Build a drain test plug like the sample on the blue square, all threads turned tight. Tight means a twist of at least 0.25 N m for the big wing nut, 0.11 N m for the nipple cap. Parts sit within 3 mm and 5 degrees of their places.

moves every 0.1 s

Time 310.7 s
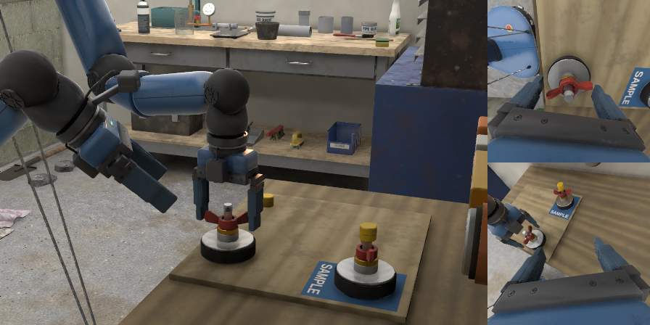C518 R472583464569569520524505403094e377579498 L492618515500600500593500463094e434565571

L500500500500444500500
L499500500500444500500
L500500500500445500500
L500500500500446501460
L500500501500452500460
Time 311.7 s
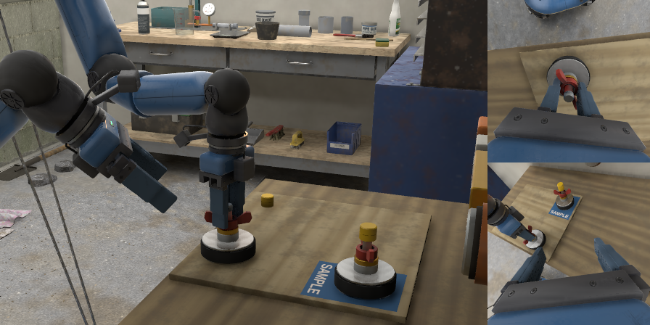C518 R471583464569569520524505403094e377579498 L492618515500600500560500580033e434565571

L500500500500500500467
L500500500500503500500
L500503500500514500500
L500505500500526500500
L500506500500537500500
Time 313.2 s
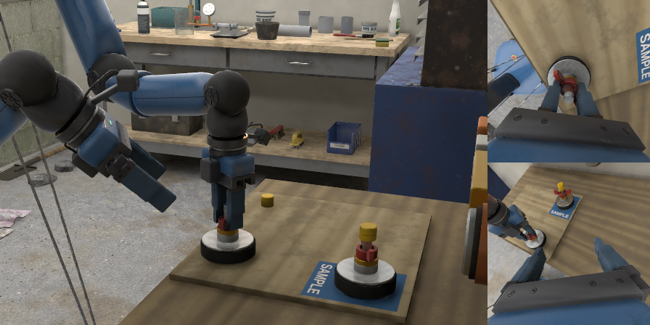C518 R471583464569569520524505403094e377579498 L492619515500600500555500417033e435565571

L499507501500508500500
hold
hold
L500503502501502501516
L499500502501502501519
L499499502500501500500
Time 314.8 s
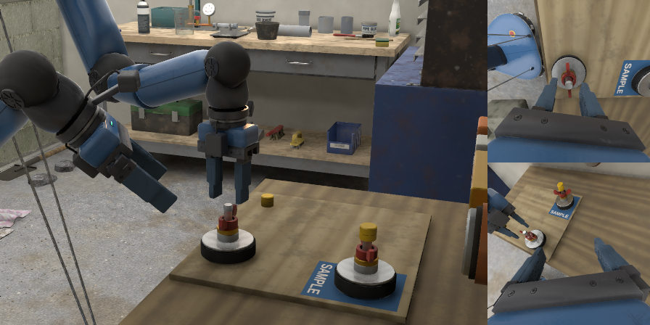C518 R471583464569569520524505403094e377579498 L492605517501600499590499456043e435564571

L509495527500451501500
L512506535501451501500
L513511540501451500500
L513514541500451500500
L513514541500451500500
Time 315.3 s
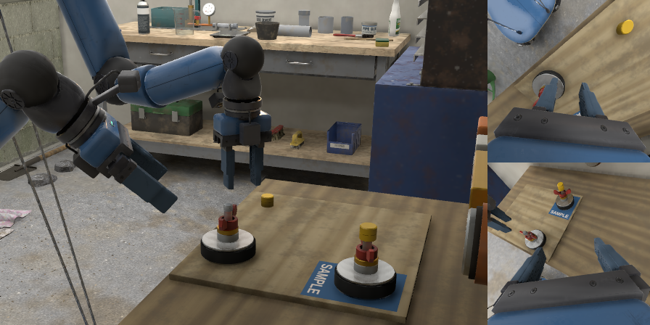C518 R472583464569569520524505403094e377579498 L498607534500600500593500537043e435568580

L513514541500451500500
L513513541500451500500
L514513541501451500500
L513514540501451500500
L513513540500452500500
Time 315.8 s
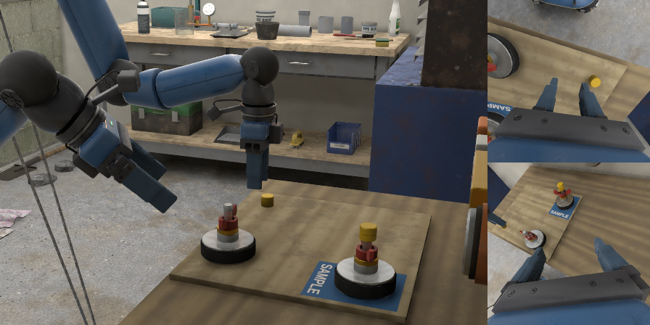C518 R472583464569569520524505403094e377579498 L506615556500600500525500597043e434571589

L513512538500454500500
L510510531501462500500
L507507522501473500500
L504504512500486499500
L501501504500495499500
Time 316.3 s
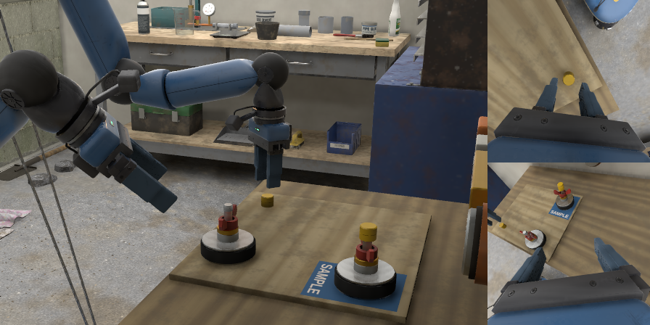C518 R472583464569569520524505403094e377579498 L511620573499600500457500590043e435571595

hold
hold
L500508499
L500516499500501500500
L500521499
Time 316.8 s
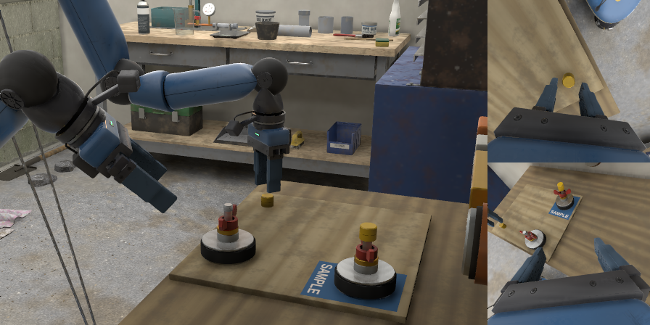C518 R471583464569569520524505403094e377579498 L511623573500600500455500590043e435571595

L500521499
L499517499
L499512500
L500506500
hold
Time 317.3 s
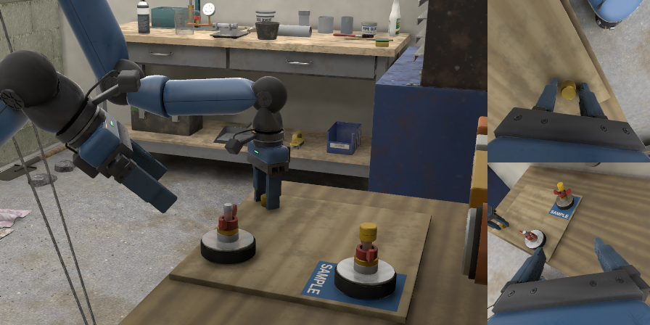C518 R472583464569569520524505403094e377579498 L511632573500600500456500590043e434571595

hold
L500500500500500500460
L500500500500500500460
L500499500500500500460
L499499500500500500462
hold
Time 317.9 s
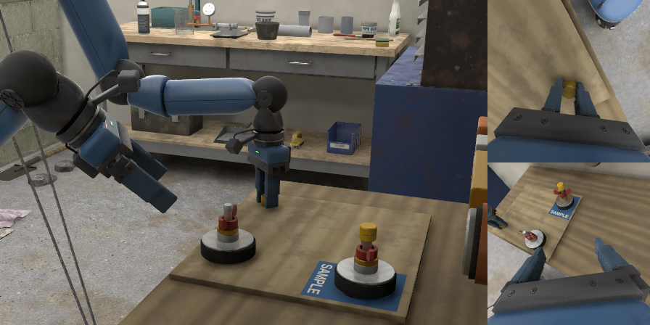C518 R472583464569569520524505403094e377579498 L511632573500600500456500590026e434571595

L500500500
hold
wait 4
L498488495500490500500
L495476487500478500500
L491473473500470500500
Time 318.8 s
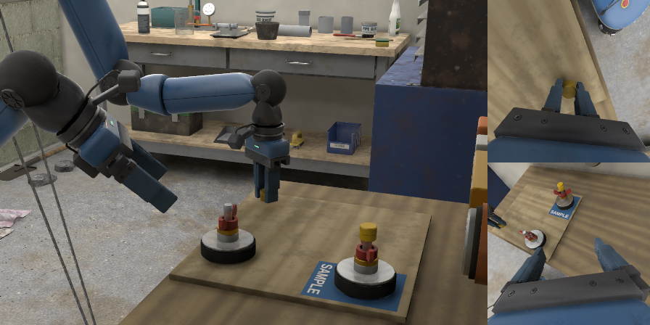C518 R472583464569569520524505403094e377579498 L510627570500600500442500582026e434571594

L487476461500465500500
L485478455500463500500
L484480453500464501500
L484480453500464501500
L485480453500464500500
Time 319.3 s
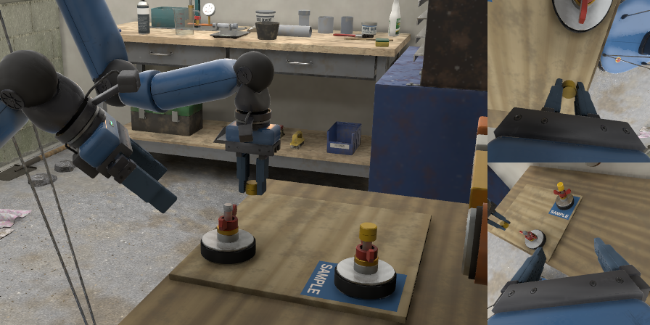C518 R472583464569569520524505403094e377579498 L502615546500600501404500528026e434570585

L485481452499464500500
L484481453499464500500
L484482454500463500500
L486485457500464500500
L489494467499470500500
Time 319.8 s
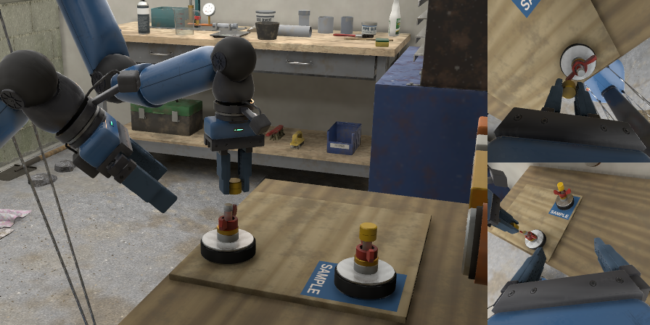C518 R471583464569569520524505403094e377579498 L494605521500600501408500461026e436565572

L493502479499477500500
L497504490500486500500
hold
hold
hold
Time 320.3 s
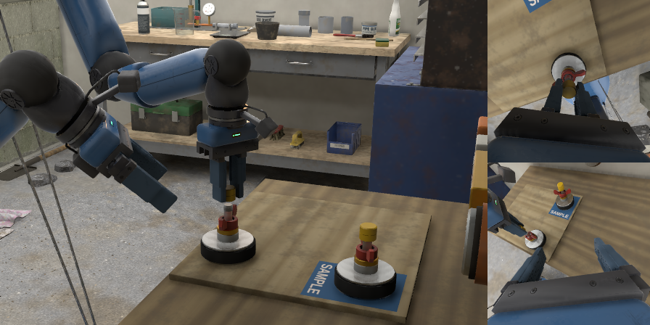C518 R472583464569569520524505403094e377579498 L492606515500600500419500441026e436563569

L500502501
L500505501
L500507500
L500507500499500500500
L500507501
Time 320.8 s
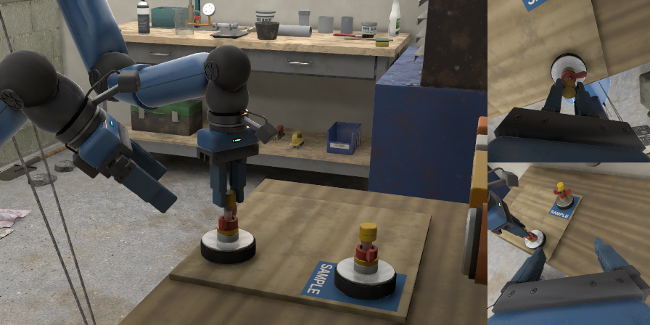C518 R472583464569569520524505403094e377579498 L492609515500600500419500441026e435564570

L500507501
hold
L500502500
hold
hold
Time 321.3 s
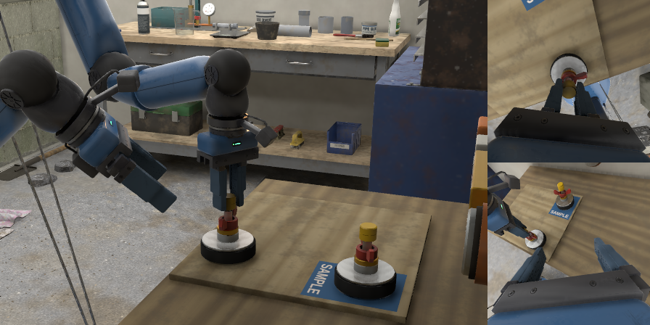C518 R471583464569569520524505403094e377579498 L492610515500600500419500441026e435564570

L500502500500516500500
L499503500500534500500
L499503500500547500500
L499503500500555500500
L499503500500559500500
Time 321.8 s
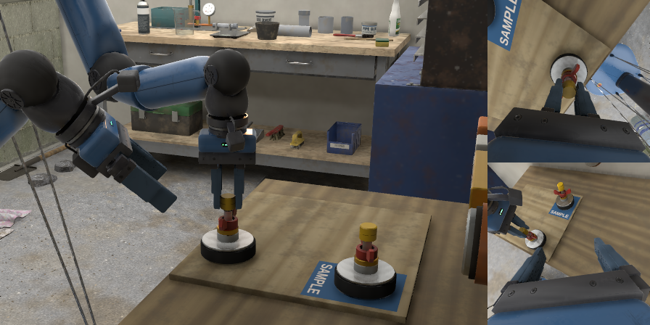C518 R471583464569569520524505403094e377579498 L492610515500600500401500513026e435564570

L499503500500560500500
L499503500500559500500
L499503500500559500500
L499503500500560500500
L499503500500560500500
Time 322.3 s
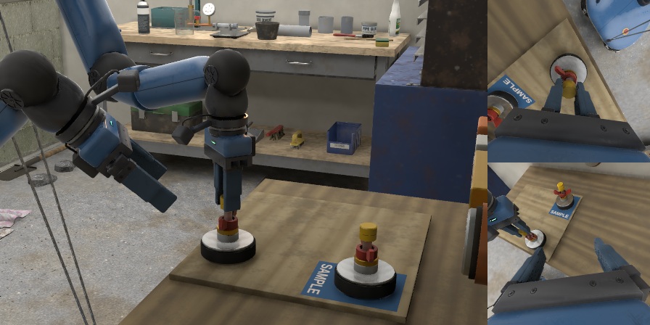C518 R471583464569569520524505403094e377579498 L492610515500600500468500595026e435564570

L499503500500560500500
L499503500500560500500
L499503500500559500500
L499503500500559500500
L499503500500560500500
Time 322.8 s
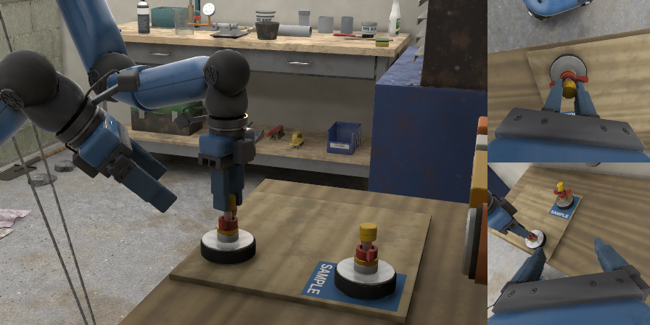C518 R471583464569569520524505403094e377579498 L492610515500600500571500570026e435564570

L499503500500560500500
L500503500500560500500
L500503500500560500500
L500503500500559500500
L500503500500559500500
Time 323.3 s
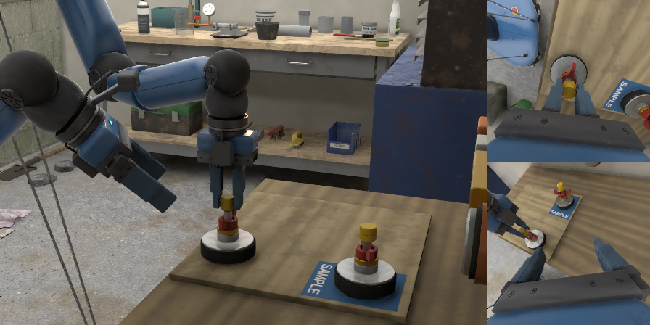C518 R471583464569569520524505403094e377579498 L492610515500600500595500467026e435564570

L500503500500560500500
L499503500500560500500
L499503500500560500500
L500503500500560500500
L500503500500559500500
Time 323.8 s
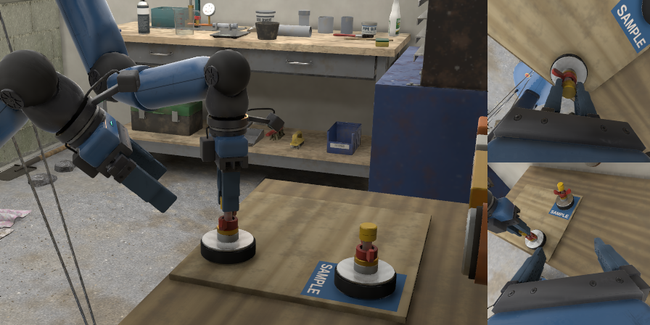C518 R471583464569569520524505403094e377579498 L492610515500600500512500401026e435564570

L499503500500558500500
L499503500500551500500
L499503500500541500500
L499503500500524500500
hold
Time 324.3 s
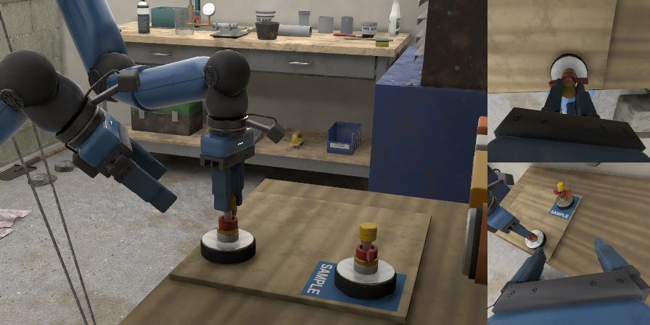C518 R471583464569569520524505403094e377579498 L492610515500600500445500417026e435564570

hold
hold
L500502500500500501511
L500501500500500501515
hold
hold
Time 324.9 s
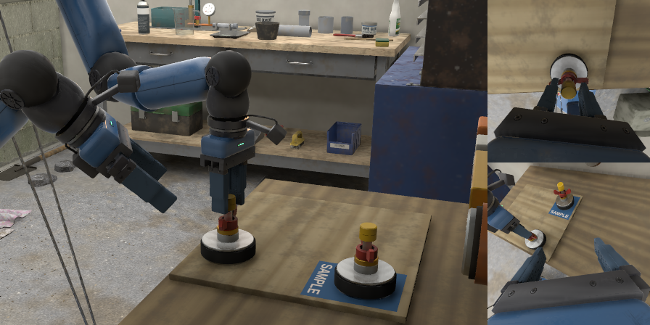C518 R471583464569569520524505403094e377579498 L492611515499600500444500417041e435564570

hold
L499499501500498499500
L499499501500484499500
L500500500500468500500
L500500500500455501500
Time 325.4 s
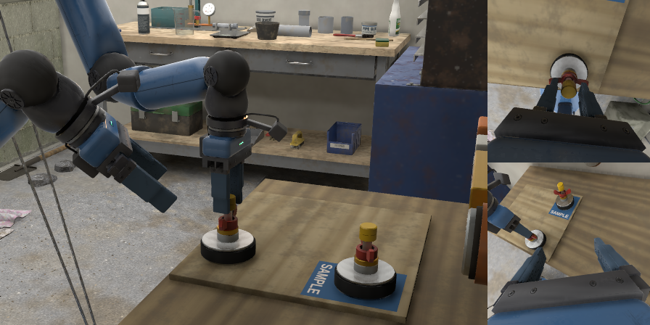C518 R471583464569569520524505403094e377579498 L492611515500600500466500406041e435564570

L500500500500446500500
L500499500500442500500
L499499500500441500500
L500500500500441500500
L500500500500441500500
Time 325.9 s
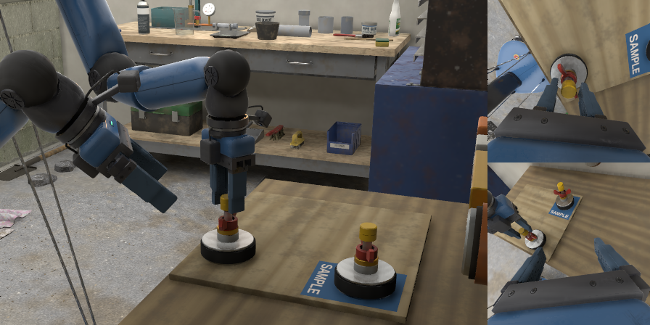C518 R472583464569569520524505403094e377579498 L492610515500600500558500419041e435564570

L500500500500441500500
L500500500500441500500
L499500500500442500500
L499499500500441501500
L500499500500441501500
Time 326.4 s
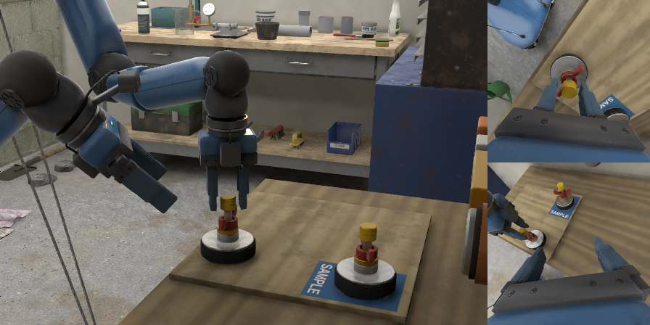C518 R472583464569569520524505403094e377579498 L492610515500600500596500527041e435564570

L500500500500441500500
L500500500500441500500
L500500500500441500500
L500499501500441500500
L499499501500441500500
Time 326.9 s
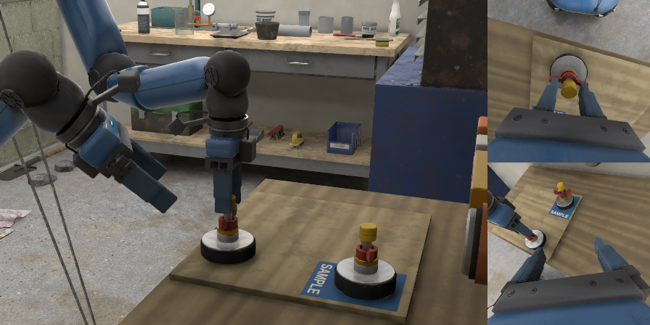C518 R472583464569569520524505403094e377579498 L492610515500600500518500598041e435564570

L499500500500442500500
L500500500500442500500
L500500500500441500500
L500499500500441500500
L500499500500441500500
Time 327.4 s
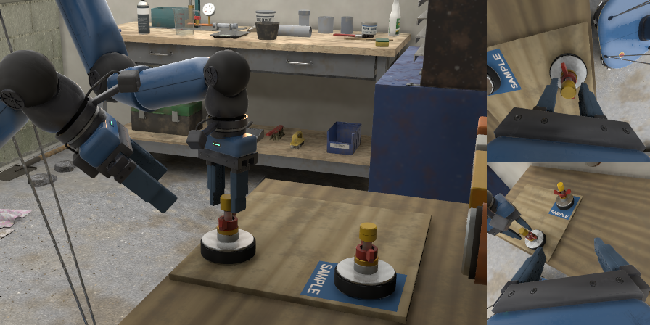C518 R472583464569569520524505403094e377579498 L492610515500600500427500568041e435564570

L500500500500441500500
L500500500500441500500
L500499500500443500500
L500499500500450500500
L500500500500460500460
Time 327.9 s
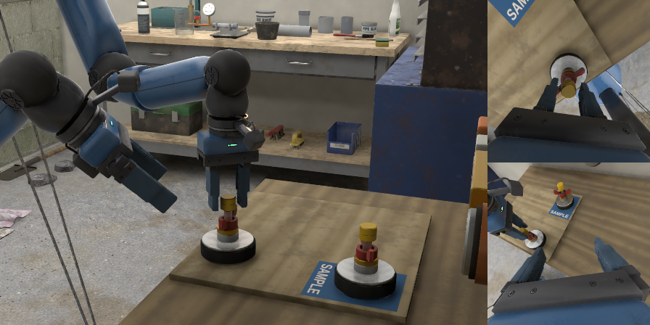C518 R472583464569569520524505403094e377579498 L492610515500600500409500459041e435564570

L499500500500477500500
hold
L500500500500499500500
hold
hold
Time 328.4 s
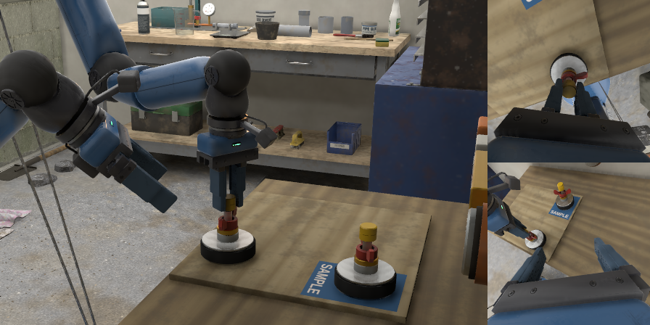C518 R472583464569569520524505403094e377579498 L492610515500600500419500441026e435564570

L499500500500503500500
L499501500500516500500
L499503500500532500500
L500503500500546500500
L500503500500555500500
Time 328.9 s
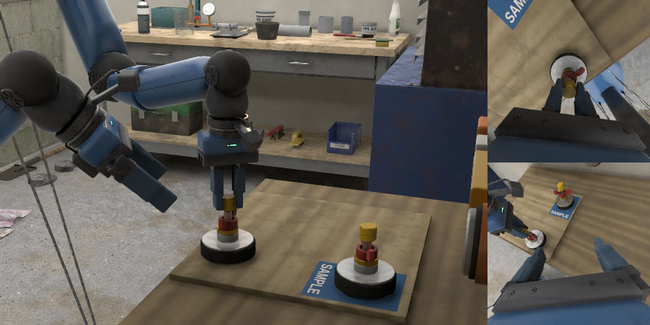C518 R471583464569569520524505403094e377579498 L492610515500600500404500471026e435564570

L499503500500558500500
L499503500500559500500
L499503500499560500500
L499503500499560500500
L499503500500560500500
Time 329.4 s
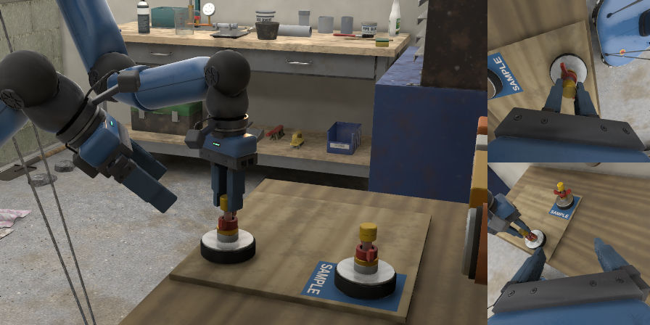C518 R471583464569569520524505403094e377579498 L492610515500600500439500579026e435564570

L499503500500559500500
L499503500500559500500
L499503500500560500500
L499503500500560501500
L499503500500559501500
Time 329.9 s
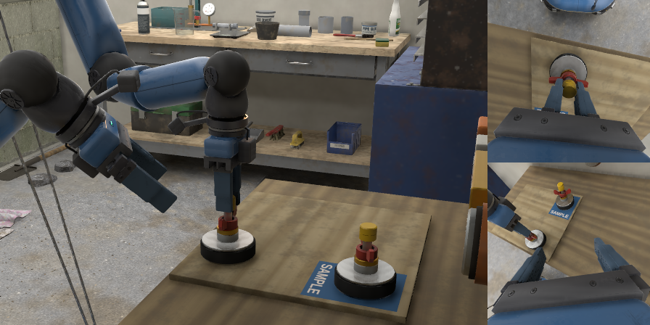C518 R471583464569569520524505403094e377579498 L492611515500600500544500590026e435564570

L499503500500559500500
L499503500500560500500
L499503500500560501500
L499503500500560501500
L499503500500560500500
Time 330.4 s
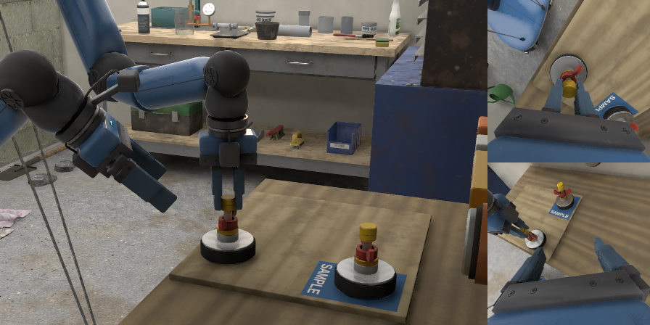C518 R471583464569569520524505403094e377579498 L492611515500600500600500500026e435564570

L499503501500559501500
L499503501500559501500
L499503500500559500500
L499503500500560500500
L499503500500560500500
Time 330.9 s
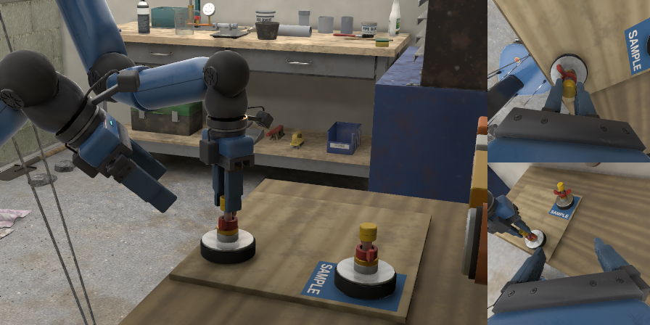C518 R471583464569569520524505403094e377579498 L492611515500600500544499410026e435564570

L500503500500560500500
L500503500501558500500
L500503500501551500500
L500503500500540500500
L500503500500523500500
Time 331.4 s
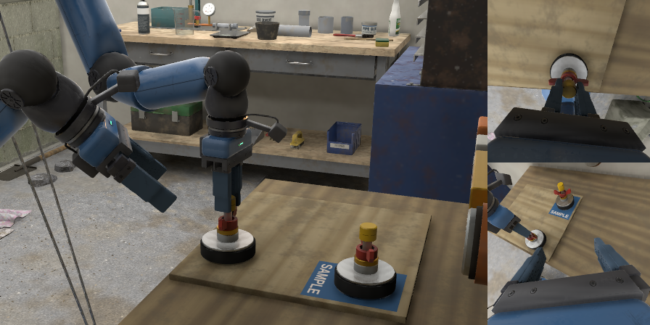C518 R471583464569569520524505403094e377579498 L492611515500600500456500410026e435564570

hold
L499503500500502500500
hold
hold
L500502500500500500511
L500501500500500500515
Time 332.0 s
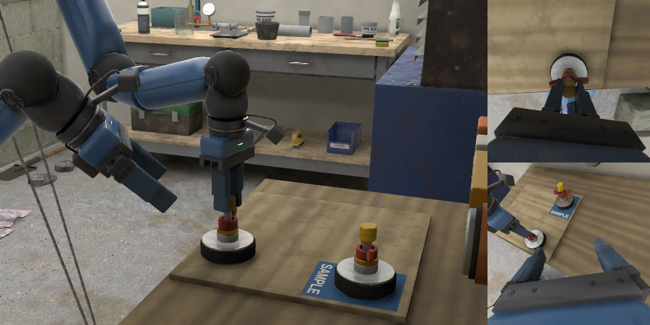C518 R471583464569569520524505403094e377579498 L492611515500600500444500417026e435564570

hold
hold
hold
hold
hold
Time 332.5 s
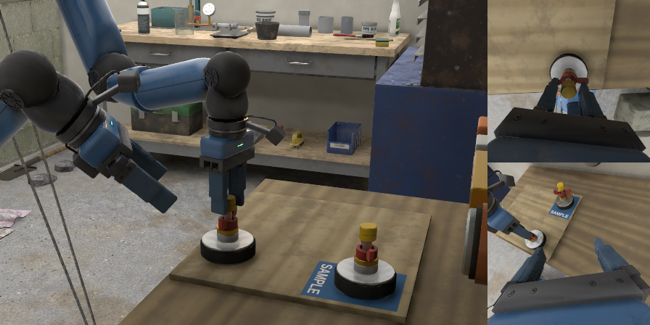C518 R472583464569569520524505403094e377579498 L492611515500600500444500417041e435564570

L499499500500497500500
L499499500500484500500
L500500500500468500500
L500500500500455500500
L500500501500446500500
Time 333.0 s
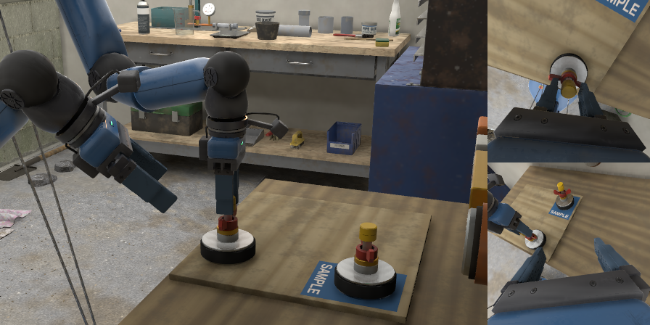C518 R472583464569569520524505403094e377579498 L492611515500600500495500400041e435564570

L500500501500442500500
L500500500500441500500
L500499500500441500500
L500499500500441501500
L500500500500441501500
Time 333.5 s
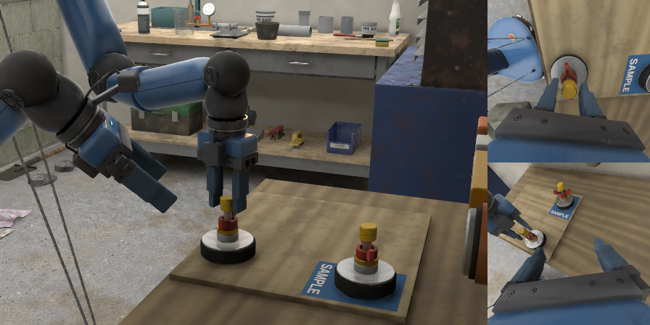C518 R472583464569569520524505403094e377579498 L492611515500600500587500451041e435564570

L500500500500441500500
L500500500501441500500
L499499500500441500500
L500499500500441500500
L500500500500441500500
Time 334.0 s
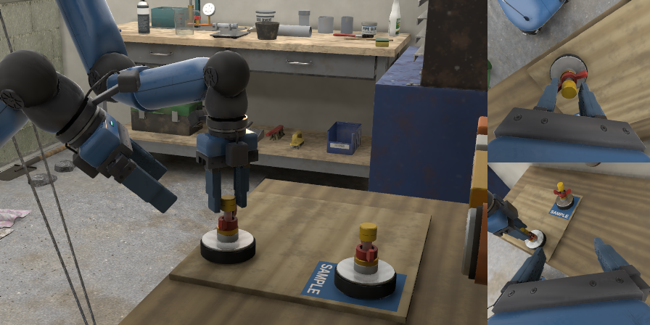C518 R471583464569569520524505403094e377579498 L492611515500600500582500557041e435564570

L500500500500442500500
L500500500500442500500
L500499500500441500500
L500499500500441500500
L499500500500441500500
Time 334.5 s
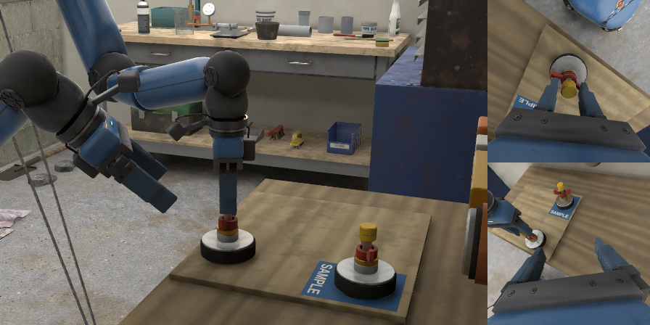C518 R472583464569569520524505403094e377579498 L492611515500600500485500599041e435564570

L499500500500441500500
L500500500500441500500
L500499500500442500500
L500499501500441500500
L500500500500441500500
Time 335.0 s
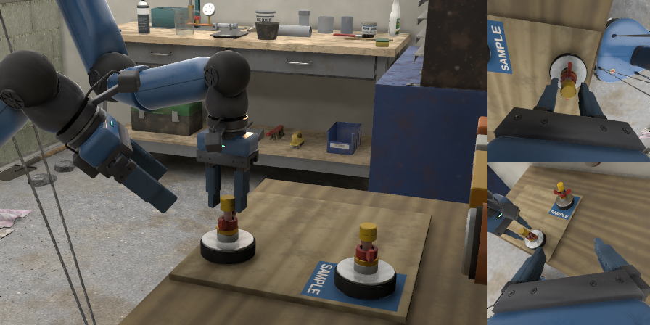C518 R472583464569569520524505403094e377579498 L492611515500600500404500530041e435564570

L500500500500441500500
L500499500500443499500
L500499500500450499500
L500500500500460500460
L500500500500477500500
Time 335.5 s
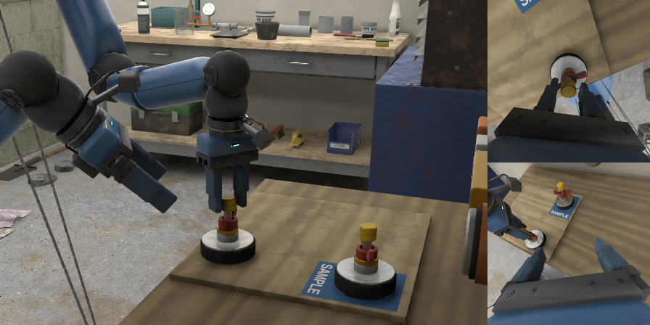C518 R472583464569569520524505403094e377579498 L492611515500600500418500443041e435564570

hold
hold
hold
hold
hold
hold
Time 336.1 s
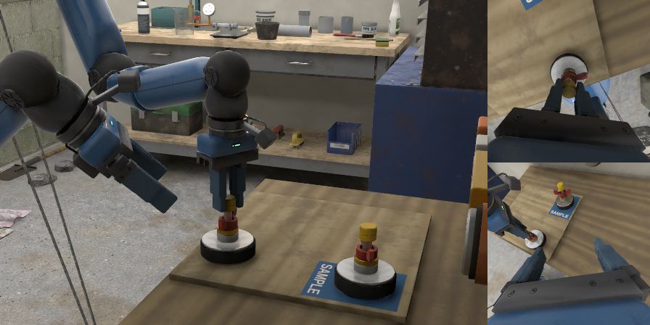C518 R472583464569569520524505403094e377579498 L492611515500600500419500441026e435564570

L499500500500502500500
L499502500500516500500
L499503500500532500500
L499503501500546500500
L499503501500555500500
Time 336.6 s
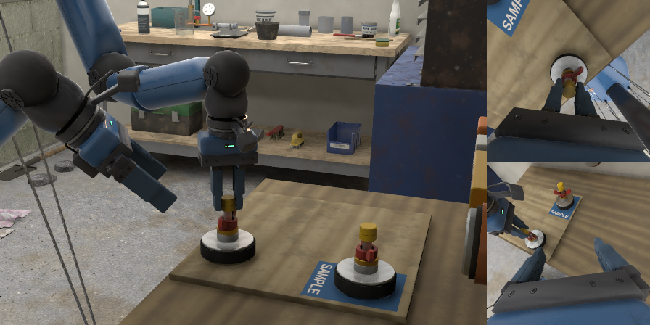C518 R471583464569569520524505403094e377579498 L492611515500600500400500491026e435564570

L499503501500559501500
L499503500500559500500
L499503500500559500500
L499503500500560500500
L500503501500560500500
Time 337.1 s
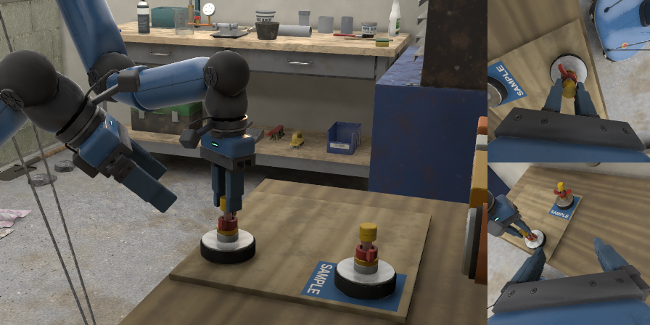C518 R471583464569569520524505403094e377579498 L492611515500600500448500586026e435564570

L500503500500559500500
L500503500500559500500
L500503500500559500500
L500503500500560500500
L500503500500560500500
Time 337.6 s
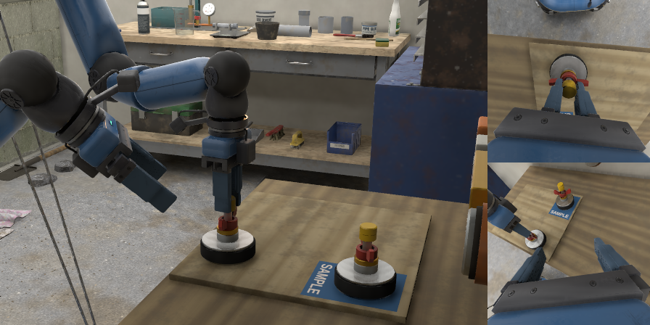C518 R471583464569569520524505403094e377579498 L492611515500600500554500584026e435564570

L499503500500559500500
L499503500500559500500
L499503500500560500500
L499503500500560500500
L499503500500559500500
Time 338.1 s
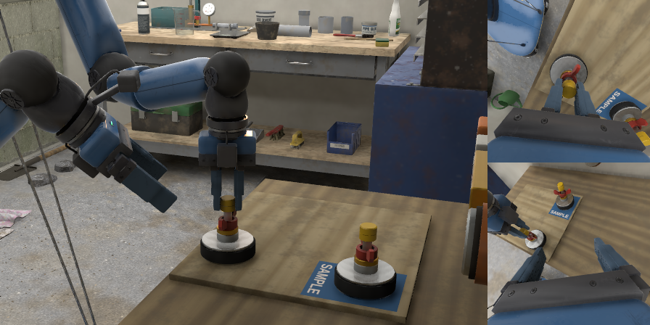C518 R471583464569569520524505403094e377579498 L492611515500600500600500500026e435564570

L499503500500559500500
L499503500500560500500
L499503500500560500500
L499503500500559500500
L499504500500560500500
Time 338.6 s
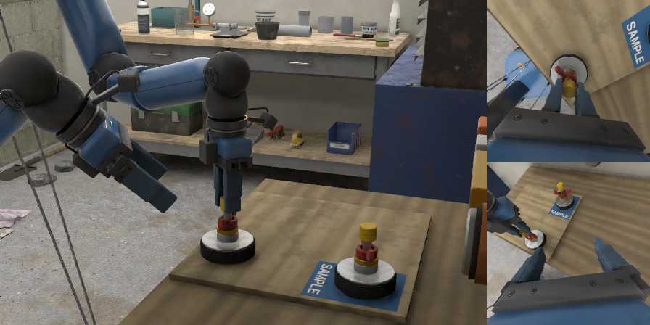C518 R471583464569569520524505403094e377579498 L492611515500600500544500410026e435564570

L499504500500560500500
L499504500500558500500
L499504500500551501500
L499504500500540501500
L499504500500523500500
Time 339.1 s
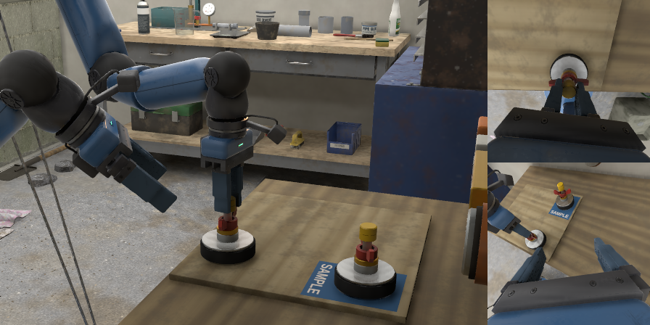C518 R471583464569569520524505403094e377579498 L492611515500600500450500413026e435564570

L499504501500509500500
hold
hold
L499503500500500500511
L499501500500500500515
hold
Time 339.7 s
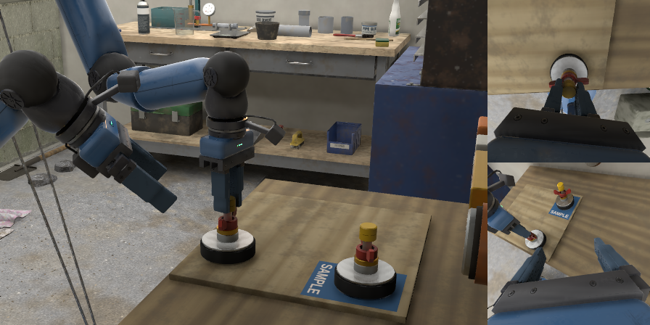C518 R472583464569569520524505403094e377579498 L492611515500600500444500417030e435564570

hold
hold
L500499500500497500500
L500499501500484500500
L500499501500469500500
